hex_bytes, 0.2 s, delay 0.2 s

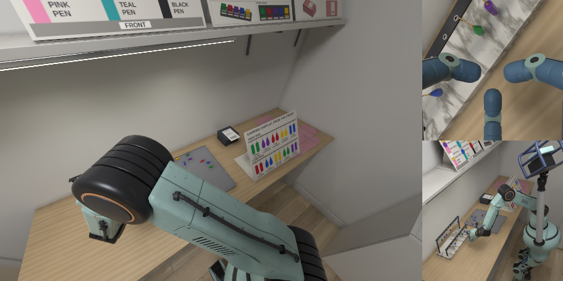R -354 646 309, -20 65 74, 46 72 -51, 24, tips 0 -21 133, 17 10 133, -17 10 133. Base. Camera 739, 0 70 72, 100 0 0

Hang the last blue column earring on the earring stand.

8DB7BD8167938EDBE0D4B800800800800800800800800800800800800
